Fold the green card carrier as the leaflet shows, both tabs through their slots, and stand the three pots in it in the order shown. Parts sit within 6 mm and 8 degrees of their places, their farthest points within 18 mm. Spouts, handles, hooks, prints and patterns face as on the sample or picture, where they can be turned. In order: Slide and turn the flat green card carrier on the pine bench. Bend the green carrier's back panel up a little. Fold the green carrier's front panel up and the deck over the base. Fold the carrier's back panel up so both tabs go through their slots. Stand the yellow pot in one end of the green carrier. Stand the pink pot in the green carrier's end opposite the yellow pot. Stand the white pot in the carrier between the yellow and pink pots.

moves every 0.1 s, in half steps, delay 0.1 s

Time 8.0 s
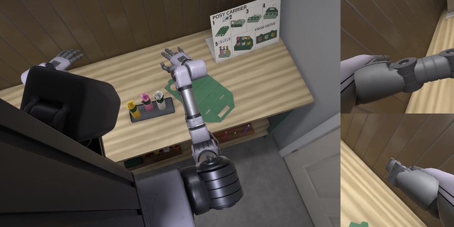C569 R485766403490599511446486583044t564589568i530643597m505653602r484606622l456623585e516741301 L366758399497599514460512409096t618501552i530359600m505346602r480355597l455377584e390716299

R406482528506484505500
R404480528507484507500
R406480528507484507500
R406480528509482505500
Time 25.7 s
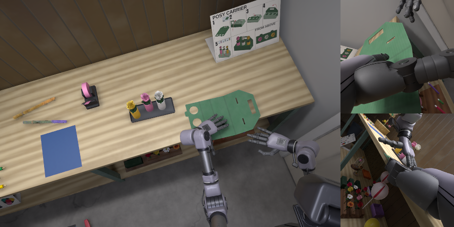C569 R594835329467592521412462529044t564589568i530643597m505654602r484606621l455624583e645822238 L529836344508599514416514448096t618501552i530356597m505349606r480355597l455377584e528809253

R431486516494488500500 L463506412500480492500
R439492531494490500500m500501498 L465506411500480492500
R447498543496492502500 L465506411500480492500
R451502553497492500500 L459512414502480489500
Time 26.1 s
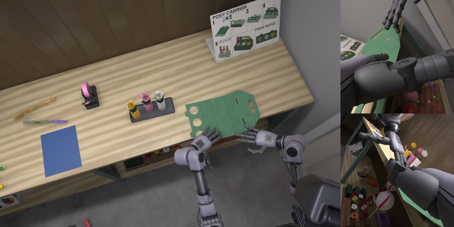C569 R580832331465593514410463523045t564589568i530643597m505655600r484606621l455624583e626821246 L521837325511598516425519436096t618501552i530356597m505349606r480355597l455377584e523818233

R456506557497494500500m500503496 L450516422507478490500
R456506557499496501500 L442520442514480491500
R456506557499496501500 L439526460519482491500
R460506553497496500500m500502498 L448524477518486495500
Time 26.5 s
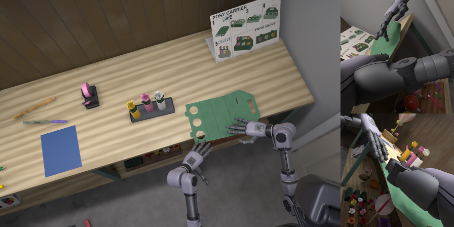C569 R570833343464593510409463519045t564589568i530643597m505655601r484606621l455624583e618816259 L511840309515596523438528427096t618501552i530356597m505349606r480355597l455377584e507820206

R468504544500496500500 L464516489514490497500
R480502533500496500500 L484508496507494498500
R487502523m500498502 L494504497
R492502512
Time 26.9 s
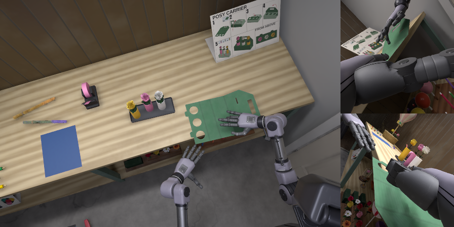C569 R562834353463593507409463517046t564589568i530643597m505656599r484606621l455624583e614810270 L503844306516593534445537425096t618501552i530356597m505349606r480355597l455377584e496816194

Rm500497503
Rm500499501
hold
L500502500
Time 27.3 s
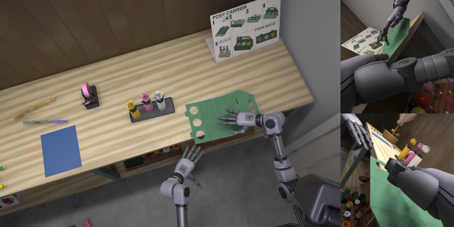C569 R561834354463593507409463517044t564589568i530643597m505653602r484606621l455624583e614809271 L502844306516593534445537425096t618501552i530356597m505349606r480355597l455377584e496816194

R500510497500502500500 L499514501503500500500
R500522494500504500500 L496530502
R500526492 L493544505506498500500
R501522496 L489554509507498501500
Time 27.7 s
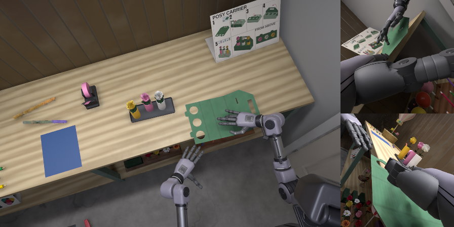C569 R561836354463593507409463518044t564589568i530643597m505654602r484606621l455624583e614810270 L502847306516592535445538426096t618501552i530356597m505349606r480355597l455377584e496816194

R503516497 L490540520
R504518496r500499501 L492518536503500503500
R507522493r500496502 L489494539503502503500
R508526491r501491504 L487474532503504503500
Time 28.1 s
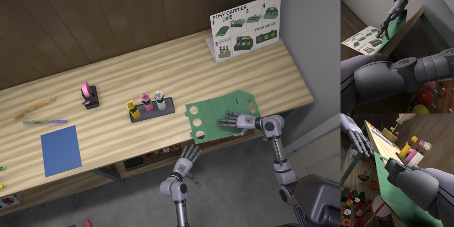C569 R561840353463592508409462518044t564589568i530643597m505654602r483610620l455624583e614811268 L500855311515591539445540427096t618501552i530356597m505349606r480355597l455377584e499817198

R505524491r501487504 L487454523503508506500
L492438520505512507500
R501518493494500495500 L501424520505516507500
L511422518505518507500
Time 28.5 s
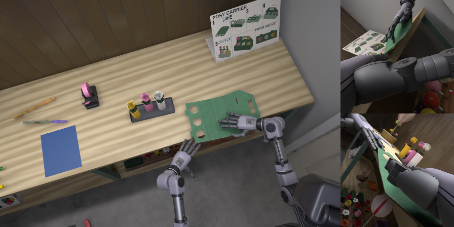C569 R562841352461592510410460518044t564589568i530643597m505654602r483615619l455624583e616812267 L498846317514590541440540431096t618501552i530356597m505350606r480355597l455377584e495816205

L505450513503516508500
L491492510498514509500
L474528511493512507500
L463546520492508506500
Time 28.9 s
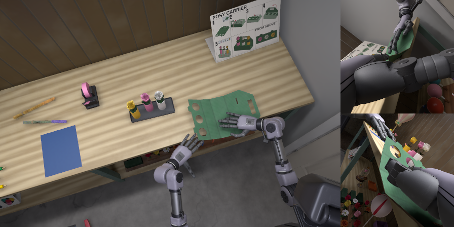C569 R562841352461591510410459518044t564589568i530643597m505654602r483615619l455624583e616812267 L498836321513591540429537440096t618501552i530356597m505351607r480355597l455377584e492815212

L465538544490508502500i500501501
L475516569491510498500
R501518493 L489494577492512490500i500503504m500496495
L503480571492512485500i500503504m500495494
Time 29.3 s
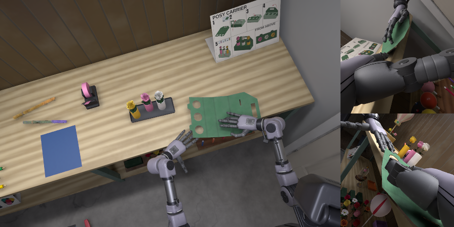C569 R563841353461591510410460519044t564589568i530643597m505654602r483614619l455624583e616812267 L490843330515593534424533444096t618501552i531355595m505351607r480355598l455377584e491812227

L522464547495510479500i500502503
L541450529497510473500i501500500
L558450520500508473500i500498498m500498497
L567456518505504477500m500498497
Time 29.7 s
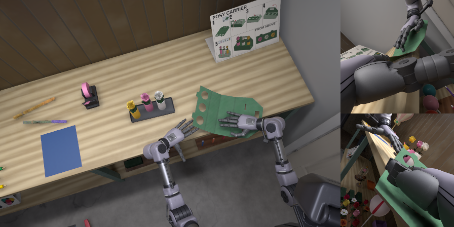C569 R563841353461591511411459519044t564589568i530643597m505654602r483614619l455624583e616813267 L495835341533590529425544450096t618501552i530359600m505348605r480355597l455377584e490805243

L574464516506500481500
L577472516506498484500
L573480515505498486500i501500500m499494493
L570486515505498488500i501501501m499494492
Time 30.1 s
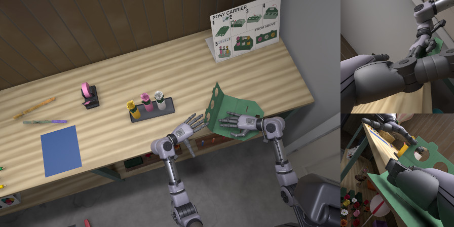C569 R562841353461591510411459519044t564589568i530643597m505654602r483614619l455624583e616812267 L510827345547582532431557455096t618501552i530357598m505351608r480355597l455377584e496807245

L567494515505498491500i501501501m499493491
L563500514504498493500m499494493
L559506513503500494500i501500500m499495493
L556510513503500494500m499494493
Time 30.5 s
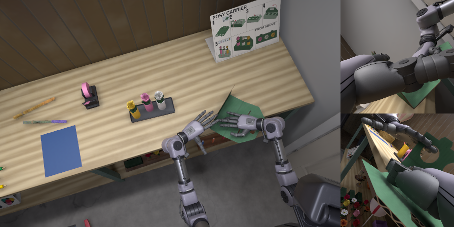C569 R562841353461591510411459519044t564589568i530643597m505654602r483614619l455624583e616812267 L524826349552577536436564457096t618501552i530358599m505350607r480355597l455377584e505810246

L551518512i500501501m499494493
L547528511i501501501m499494493
L537534510499500499500i500499498m500498497
L526536505
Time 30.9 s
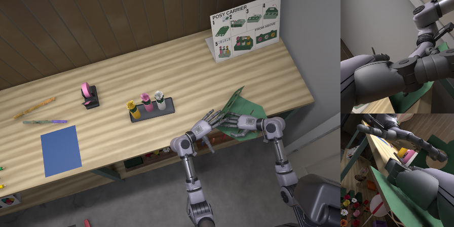C569 R563841353461591510411459519044t564589568i530643597m505654602r483614619l455624583e616812267 L534830351555575538438567458096t618501552i530358599m505347602r480355597l455377584e513811248

L516534501494500500500
L511534497489500501500i500500501m500502501
L508534494487500502500m500504505
L505536491489500503500i501501502m499506507
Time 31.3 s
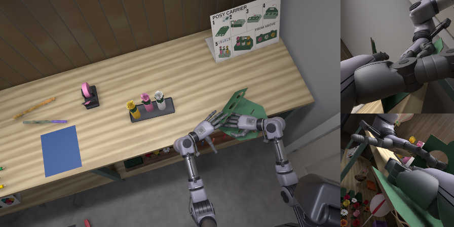C569 R563841353461591510411459519044t564589568i530643597m505653602r483614619l455624583e616812267 L537835352557573538440569459096t618501552i530356597m505343598r480355597l455377584e514811248

L499534489i501501501m498507508
Rm500503497 L492526488490498505500i502500500m497508510
Rm500505495 L490522491i503499498m497509510
Rm500506492 Li503497495m496509511
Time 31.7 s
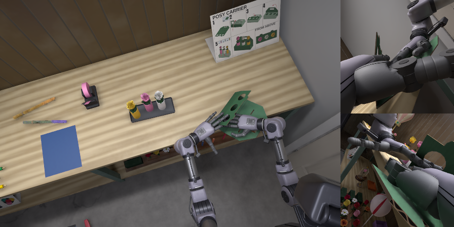C569 R563841353461591510410459518043t564589568i530643597m505651604r483616618l455624583e616813267 L537838351558573536440568457096t618501552i530359600m505342597r480355597l455377584e514811248

Rm500508490 Li504497496m495509510
Rm500504494 Li505496494m494509509
Li505495494m494509510
Rm500504494 L496506496i505495493m493510511
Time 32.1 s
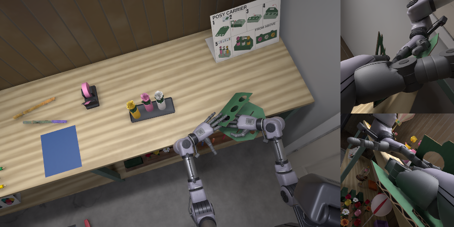C569 R562842353461592510410460518044t564589568i530643597m505652604r483618617l455624583e616812267 L536839351558573536441568457096t618501552i530359600m505343597r480355597l455377584e514811248

Rm500505493 L491498498i505495493m493511512
Rm500506492 L484490499i506496494m492512512
L482488499i506496494m492512512
Rm500501499 L473490497i505497495m492510510
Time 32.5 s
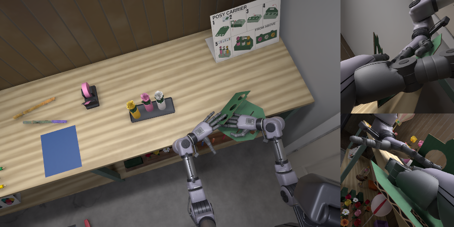C569 R562841353461592510410460518045t564589568i530643597m505655599r483617618l455624583e616812267 L535837351557574536441567456096t618501552i530357597m505344599r480355597l455377584e513811248

Rm500496506 L466496493494502503500i505497496m492507507
Rm500496506 L460500490i504499498m493504504
L457504488i503501501m494502501
L458504483i502503504m495498497
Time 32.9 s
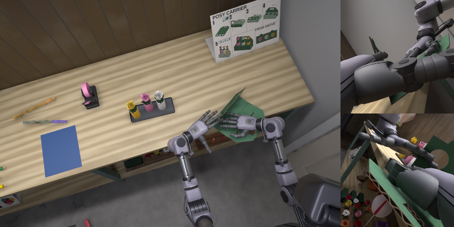C569 R562841352461592509410460517045t564589568i530643597m505654601r483617618l455624583e616812267 L528834351556575534440566455096t618501552i531353593m505350606r480355597l455377584e508809249

L457504482i502502503m496497496
L454506488m500496494
L450508498
L445510512
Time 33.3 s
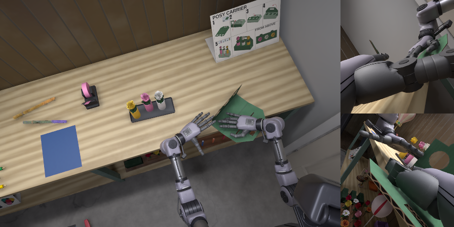C569 R562841352461592509410460518044t564589568i530643597m505654602r483617618l455624583e616812267 L518835349556575534439565455096t618501552i530356596m505350607r480355597l455377584e501807248

L443514524
L452514526
L463512520
L478508509
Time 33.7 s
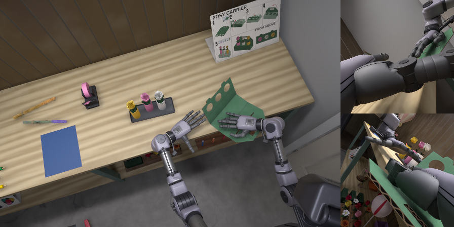C569 R562841352461592510410460518044t564589568i530643597m505654602r483616618l455624583e616812267 L507837353557575534440566455096t618501552i530356597m505350606r480355597l455377584e494798257

hold
hold
hold
hold
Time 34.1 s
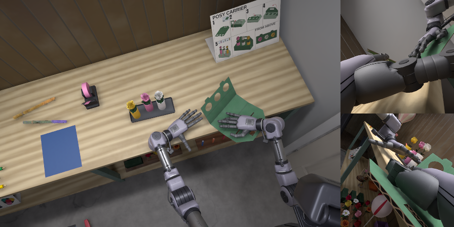C569 R562841352461592510410460517044t564589568i530643597m505654602r483617618l455624583e616812267 L504838355556575534439566455096t618501552i530356597m505350606r480355597l455377584e493794261

hold
hold
L503502497
hold
hold
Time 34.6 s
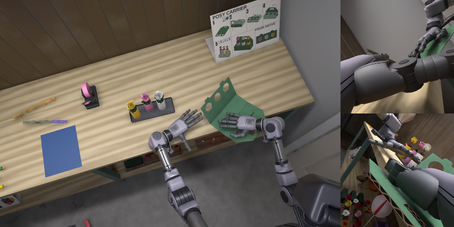C569 R562841352461592509410460517045t564589568i530643597m505654602r483617618l455624583e616812267 L504838355556576534439565455096t618501552i530356597m505350606r480355597l455377584e493794261

L500502497
hold
R504502496 L501502499499500501500
R504466496 L500500500497500506500
R506446500495502493500 L497500503498502511500
R509460508497508494500 L495502506494502519500
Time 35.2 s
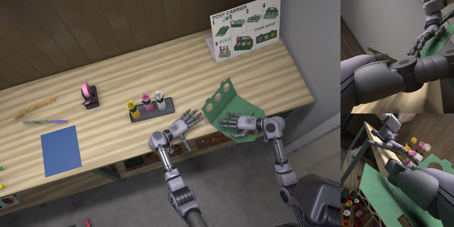C569 R562838352462592508410461518044t564589568i530643597m505654602r484606622l455624583e615812267 L504838355555577533438564454096t618501552i530356597m505350606r480355597l455377584e493794261

R512486519497514497500 L492500512493502523500
R520498532497522497500 L493502510490502526500
R527500538497528494500 L493504510490502529500
R530500544497532492500 L494502513490504529500
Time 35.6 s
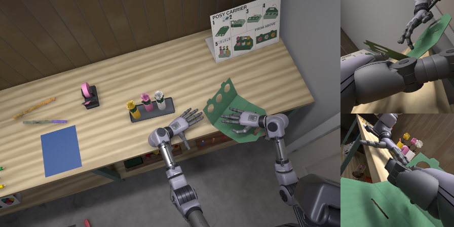C569 R565833356465593510411464528044t564589568i530643597m505654602r484600623l455624583e615811269 L502839356542586528428550452096t618501552i530356597m505350606r480355597l455377584e495793263

R530498544498532493500 L496502513490504526500
R526498543498530493500 L508506515494502522500
R524506536500526494500 L522510515496500516500
R515518522500516497500 L533510511
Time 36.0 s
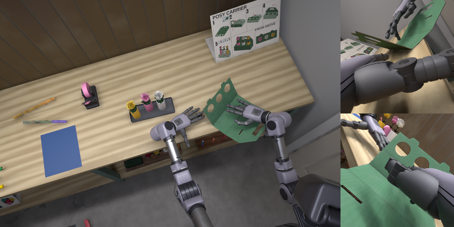C569 R572833365473595515419469549044t564589568i530643597m505654602r484600623l455624583e615810270 L501840359525594521419532451096t618501552i530356597m505350606r480355597l455377584e500791267

R509528508500508497500 L536508505499500501500
R501530501 L531508499
R497524500 L524504492
R496522499499498499500 L515504487
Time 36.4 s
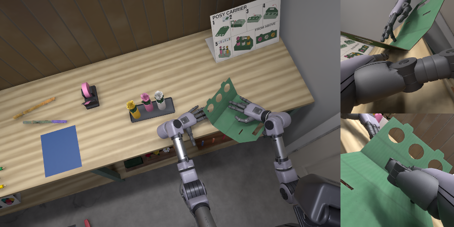C569 R574837369476596518422470556044t564589568i530643597m505654602r484603623l455624583e615811270 L508842360522595520418529451096t618501552i530356597m505350606r480355597l455377584e505793268

R493516499496496499500 L503502481500498500500
R489514501496494499500 L499502477500496500500
R483512504496492499500r501492502 L499502472500496500500
R478512504494490497500r501491502 L500500465500496500500
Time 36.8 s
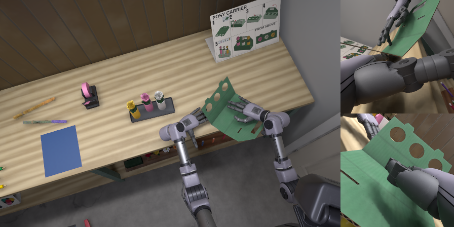C569 R573838370475595519422469554044t564589568i530643597m505654602r484607621l455624583e615810271 L510842357522596520419529449096t618501552i530356597m505350606r480355597l455377584e507798263

R473512505494490497500r501490503 L503500462500494500500
R469514507494488497500 L505500459500494500500
R466514504494486497500 L507502457500494500500
R465514503493486496500r501492502 L509502457500494500500
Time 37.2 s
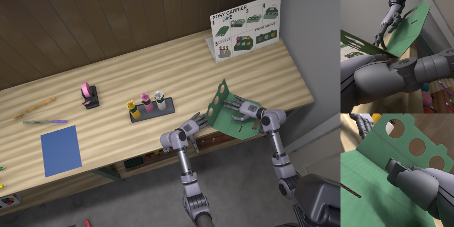C569 R568838373474595518418468548044t564589568i530643597m505654602r484605622l455624583e613807275 L510842349520596521421529446096t618501552i530357598m505350606r480355597l455377584e508806254

R465514500493486496500 L512502460499494499500
R463516499494486497500 L515500463499494499500
R463516496494488497500 L517500467500494500500
R467514494493488496500m500499501 L517502470500494500500
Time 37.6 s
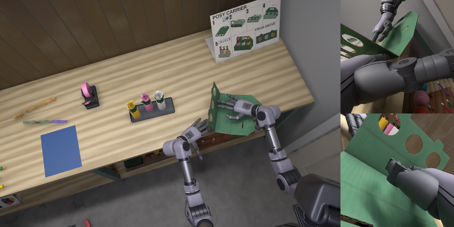C569 R561838374472595515414468540044t564589568i530643597m505654602r484605622l455624583e610802281 L513842341520596522425529441096t618501552i530357598m505350606r480355597l455377584e510812244

R470514494493488496500 L516502474500496500500
R473514494494490495500 L515500478500496500500
R477514493494492495500 L512500484
R484514491 L509500490501498499500
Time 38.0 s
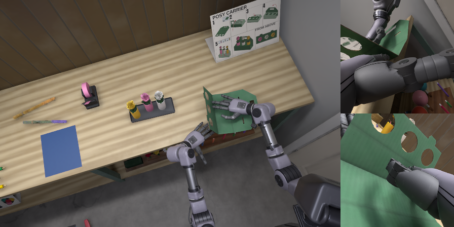C569 R554838375471595513411469534044t564589568i530643597m505653603r484604622l455624583e607798284 L516842336518596523427529438096t618501552i530358598m505349606r480355597l455377584e514816237

R490516491494496497500m500501499 L505500494
Ri500501498 L504500496500500500500
R497514492
Ri500501497
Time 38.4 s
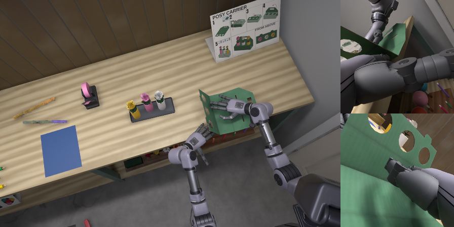C569 R552838375471595513411468532044t564589568i530643597m505653602r484604622l455624583e606797285 L517842335519595523428529437096t618501552i530358599m505349606r480355597l455377584e515817235

Ri500501499
Ri500500501 L494500497
Ri500499502 L481498494
R497506492 L473496494
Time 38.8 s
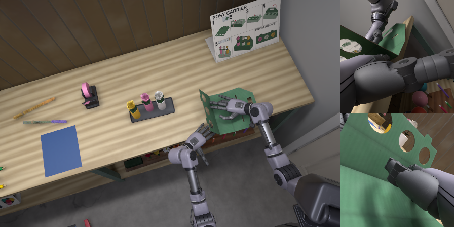C569 R552838375471595512411468532045t564589568i531645595m505654602r484605622l455624583e606797285 L517842335519595523428529437096t618501552i530358598m505349606r480355597l455377584e515817236

R497484492 L479494500501502499500
R502470489496496496500 L486492506503504494500
R512478481497494500500 L487488515504506490500
R520496467500490506500 L481480523505506488500
